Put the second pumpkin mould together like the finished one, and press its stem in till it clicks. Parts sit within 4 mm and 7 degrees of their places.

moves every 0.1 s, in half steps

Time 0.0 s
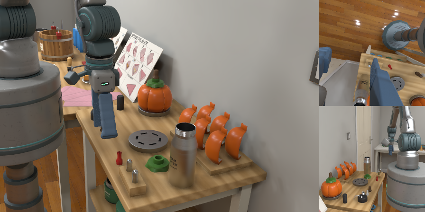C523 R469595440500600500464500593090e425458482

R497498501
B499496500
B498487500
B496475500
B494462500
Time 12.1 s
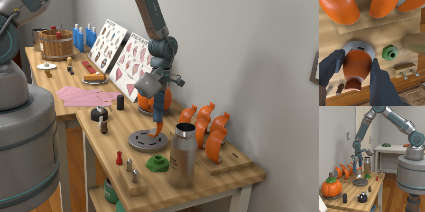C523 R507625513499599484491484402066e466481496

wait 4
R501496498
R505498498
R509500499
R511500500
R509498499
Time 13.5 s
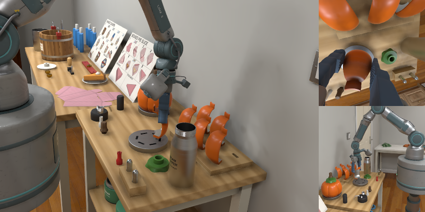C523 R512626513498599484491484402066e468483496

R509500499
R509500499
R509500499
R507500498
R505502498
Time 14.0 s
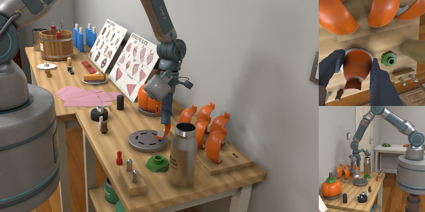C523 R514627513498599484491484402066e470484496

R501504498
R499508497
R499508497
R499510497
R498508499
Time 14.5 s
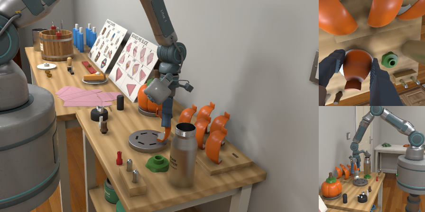C523 R514630513498599484491484402066e471486496

R498510499
R498508499
R499506497
hold
hold
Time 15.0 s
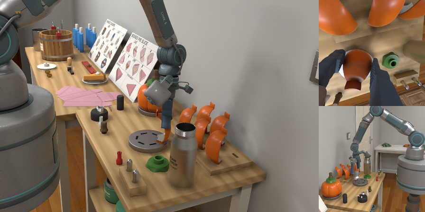C523 R514631513498599485491485402066e472487497

R498498499
hold
hold
hold
R498496499
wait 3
R499498497500500500511
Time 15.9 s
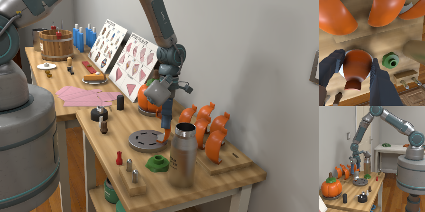C523 R514631513499599484491484402066e471487497

R499500497
R499504497
hold
R499494497
R499470496
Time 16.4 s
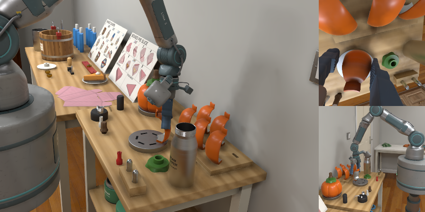C523 R514631513498599484491484402077e472488497

R499442496502504501500
R509416499502518501500
R520408505500538500500
R536436513500566500500
R548472519500590500500
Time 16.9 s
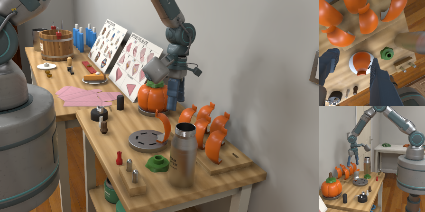C523 R520613514494599486458485411077e467479492

R554496521499600502500
R556498522500602500500
R554496521500600500500
R555496519500600500500
R555498519501600498500
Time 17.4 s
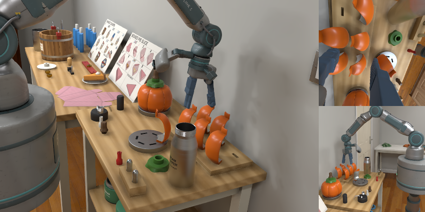C523 R535613520485599496403484479077e476489491

R554498521501600498500
R556496522503600499500
R556496522503600499500
R558498521501600498500
R557500520501598498500
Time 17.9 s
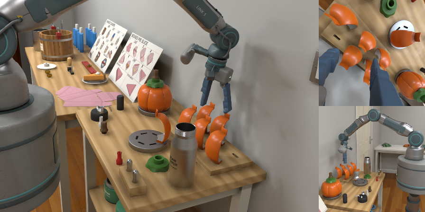C523 R550613526488599509424485564077e482498489

R550512520501588498500
R542522515501572498500
R523532508501544498500
R508532503501518498500
R500518500501504498500
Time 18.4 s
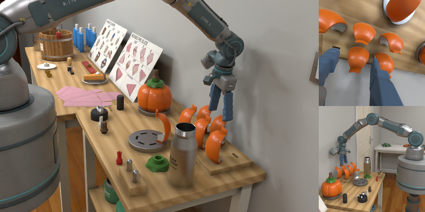C523 R557620528493599513459485590077e486506489

R498504499
hold
hold
hold
R498518499
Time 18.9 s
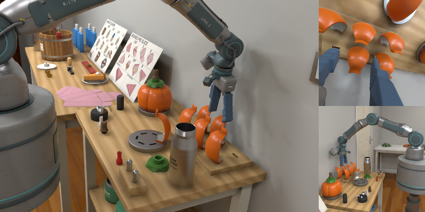C523 R557620528494599514459485590077e486506489

R496536499
R496548499
R498540499
R499530496
R500518494
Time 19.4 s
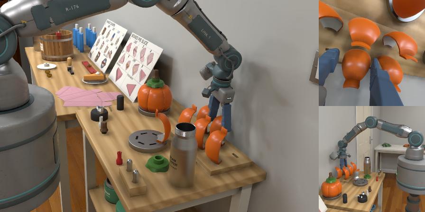C523 R558631528494599514459485590077e489512490

hold
hold
R498496499
hold
R498498499500500500460
R498498499500500500460
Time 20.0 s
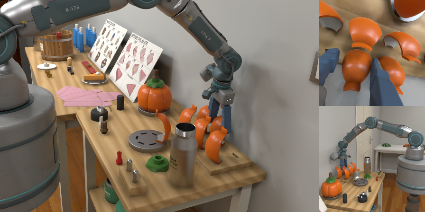C523 R558632528494599514459485590074e489513490

R498496499500500500460
R498496499500500500460
R498496499500500500490
R498496499500500500490
R498496499500500500490
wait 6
R496496499
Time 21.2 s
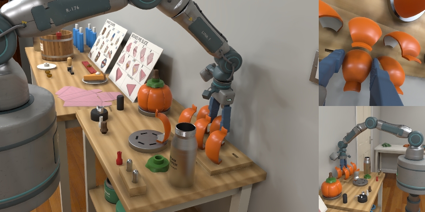C523 R558632528493599514459485590067e489514490

hold
hold
hold
R498474499501500498500
R498446499
R496412499
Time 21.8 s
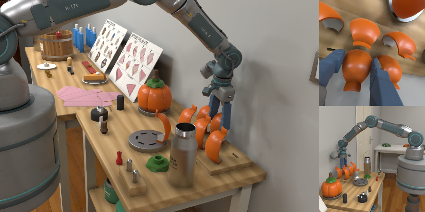C523 R558627528494599514459485590067e488510490

R492392497
R482378496
R465378496
R439392493500498500500
R414412491500496500500
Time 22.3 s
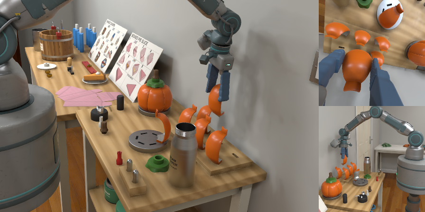C523 R551599527495599514459485590067e477488486

R391438489499492502500
R381456488499488502500
R376468486499480502500
R376468486499472502500
R374468485499466502500
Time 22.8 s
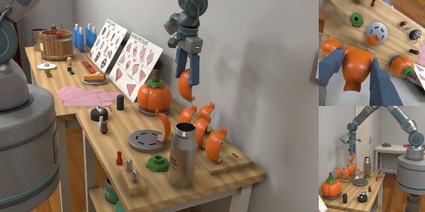C523 R521587524493599514446485583067e457466482

R374474485499462502500
R376498486497462503500
R386530487497462503500
R410570490499470502500
R438598491501478503500
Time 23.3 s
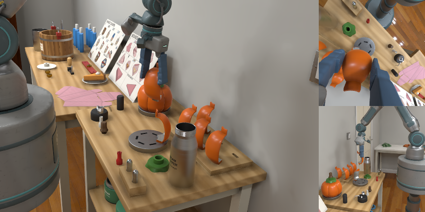C523 R492591521489599510423486562067e444458482

R462616493499488502500
R479618495500494500500
R489608496
R495590496
R497564497
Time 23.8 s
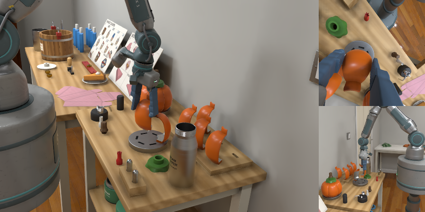C523 R487620520487599509419485557067e459472492

R499542497
R499518497
R499504497
hold
hold
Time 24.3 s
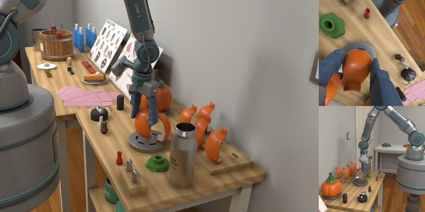C523 R487626520488599509420485557067e462476494

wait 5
R496498494
R493500491
R491500490
R493498491
R493498489
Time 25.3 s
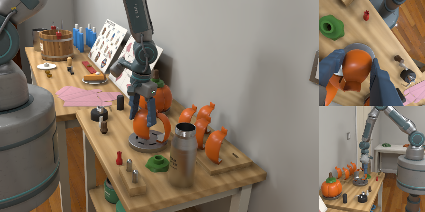C523 R486627519488599509420485557067e463475494

R493498489
R491500488
R491500490
R491500490
R493498489
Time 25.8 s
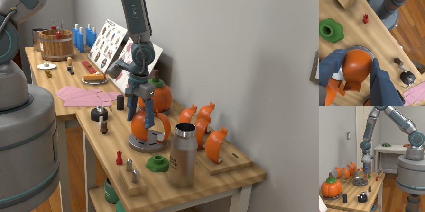C523 R484627517488599509419485557067e463475493

R493498489
R494500492
R496504494
R497508497
R498510499
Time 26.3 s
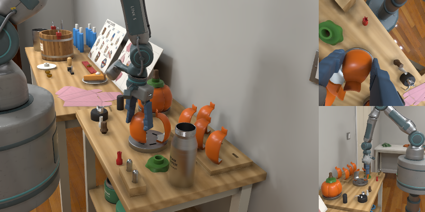C523 R483629515488599509419485557067e463476493

R498510499
R499510497
R499508497
R499508497
R498508499
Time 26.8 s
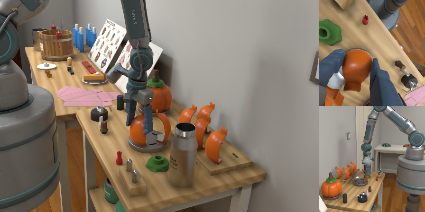C523 R483632515488599509420485557067e465478494

hold
hold
R498498499500500500500
hold
hold
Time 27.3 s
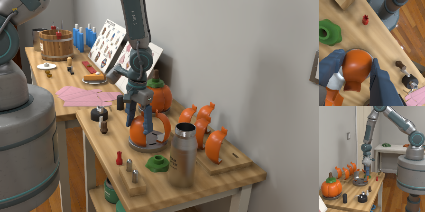C523 R483632515488599509420485558067e465478494

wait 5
R499496497500500500510
R498500499500500500508
R498502499
hold
hold
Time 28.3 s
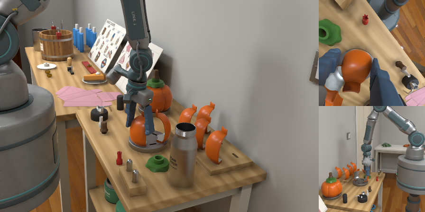C523 R483633515488599509419485557075e465479494

R498482499
R496454501
R505424504502510501500
R522404510501526503500
R552418520503554503500
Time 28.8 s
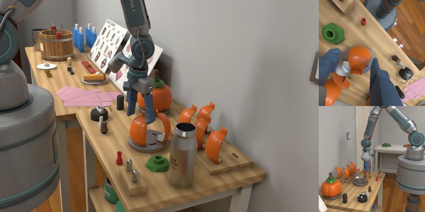C523 R485619516489599511425484564075e458469489

R580456532505582504500
R599488539507598505500
R604498541508604503500
R603496538506606500500
R603494538507606498500
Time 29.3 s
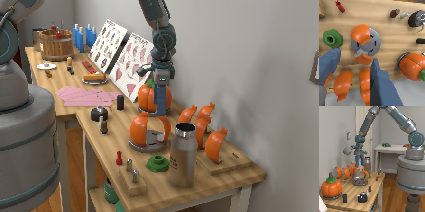C523 R509614526499598521498479598075e462472487

R599494537508600496500
R594496535506594494500
R584496532506588494500
R579496530505582493500
R574496526504574495500
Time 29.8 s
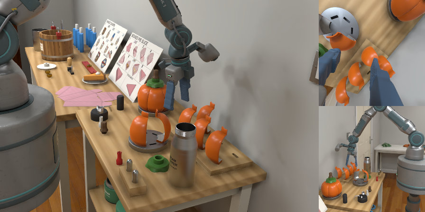C523 R533613535519596518570474566075e466479492

R557496520502558494500
R537496511502538494500
R516496503501520496500
hold
hold
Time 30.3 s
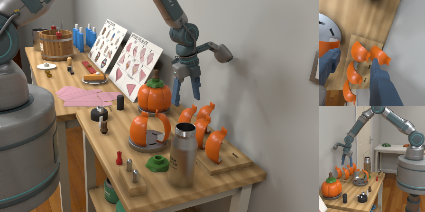C523 R542612538526596513586471541075e468482496

hold
R498498499
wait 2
R499502497500500500460
R504522501500500500460
R508544503500500500460
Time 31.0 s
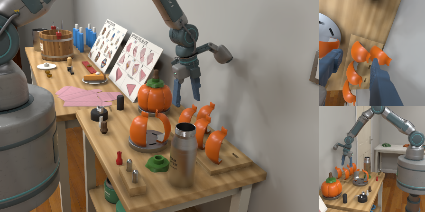C523 R542614538526596513586471541061e469484496

R506548502500500500461
R502534501
R498514499
hold
R499498497
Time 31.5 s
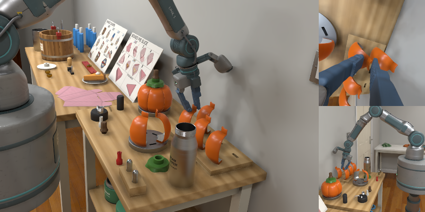C523 R543622539526596513586471541022e472489498

hold
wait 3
R499500497
hold
hold
R493500495499500504500
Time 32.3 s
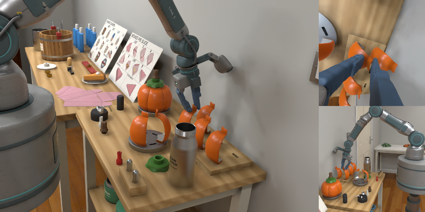C523 R543622539526596513586471541022e472489498

R486500491495500509500
R484500490494500511500
R484500492494500511500
R486500493497500509500
R489500494497500508500
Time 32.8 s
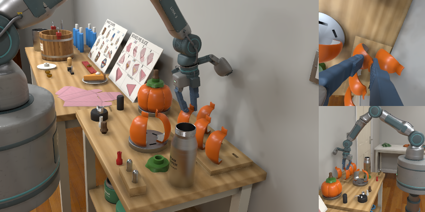C523 R539623537517598508589481542022e473490498

R493498495
hold
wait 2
R498498499500500500478
hold
hold
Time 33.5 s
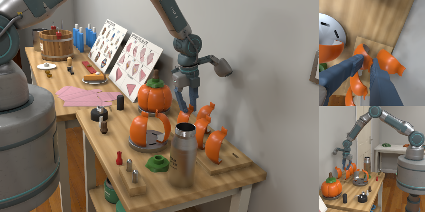C523 R539623537516598508589482542022e473490498

R499496497
hold
hold
hold
hold
R499476497
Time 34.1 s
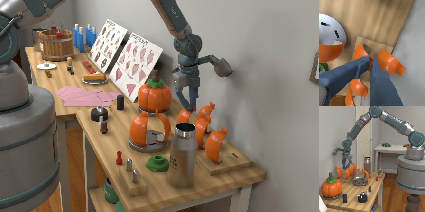C523 R539623537515599508589483542007e473490498

R497450497
R496416499
R493398495500494500500
R477392481497470503500
R457402466496444505500
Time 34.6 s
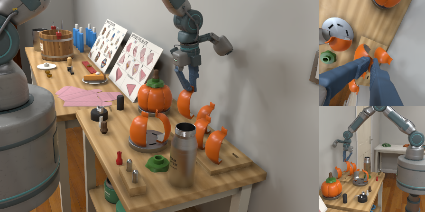C523 R536601534514599508582484555007e465478493

R440424453495422507500
R430446446493410508500
R427464443491406507500
R428472441492406506500
R428478441490406505500
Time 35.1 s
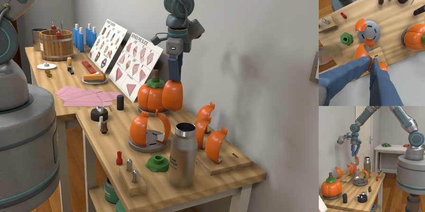C523 R518590521503600508518491598007e454464483

R427488443489406502500
R432512446489410500500
R439538455491422501500
R459574479493452502500
R478600503
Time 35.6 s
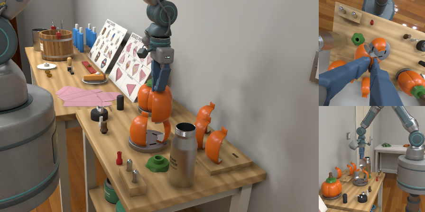C523 R504600511499600501456499590007e450461481

R486600521
R487582525
R484554520
R487534512
R494514506
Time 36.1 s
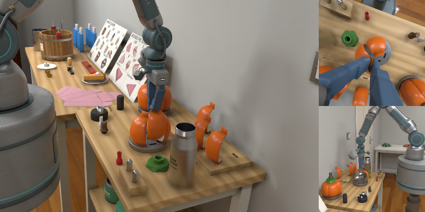C523 R502617516499600501457499590007e460471490

R499504502
R501498498
hold
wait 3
R497496501
R497498503
